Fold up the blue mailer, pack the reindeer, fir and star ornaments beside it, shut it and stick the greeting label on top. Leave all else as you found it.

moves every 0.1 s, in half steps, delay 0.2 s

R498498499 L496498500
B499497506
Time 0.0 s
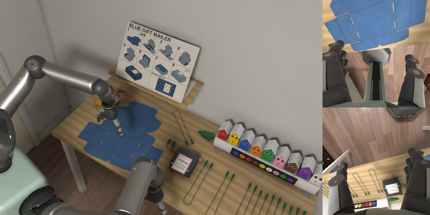C548 R504810391500600499428500569126t500425645i523574647m500574647r477574647e479707327 L450808492500600500573500431126t500576645i523426647m500426647r477426647e376719499

R496498500 B498488521
L498498499 B496478539
B494471551
B494468555
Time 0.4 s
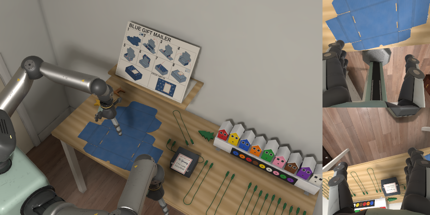C548 R504810395500600499425501566126t500425645i523574647m500574647r477574647e482707328 L446808494500600500576500434126t500576645i523426647m500426647r477426647e374719498

B495471550
B496480537
B498491518
hold
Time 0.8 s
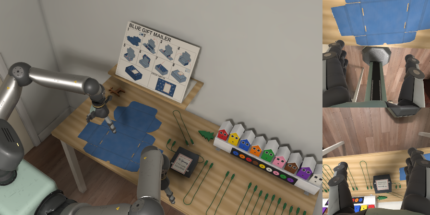C548 R510810406500600499416500554126t500425645i523574647m500574647r477574647e497707337 L437807494499600500585501447126t500576645i523426647m500426647r477426647e364719488

hold
hold
hold
hold
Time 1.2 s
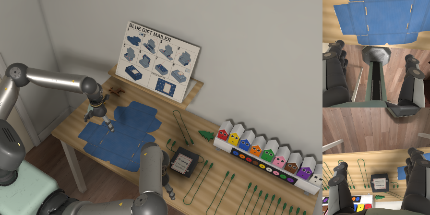C548 R509810409500600499415501552126t500425645i523574647m500574647r477574647e500707340 L435808496500600500586500449126t500576645i523426647m500426647r477426647e362719486

hold
hold
hold
hold
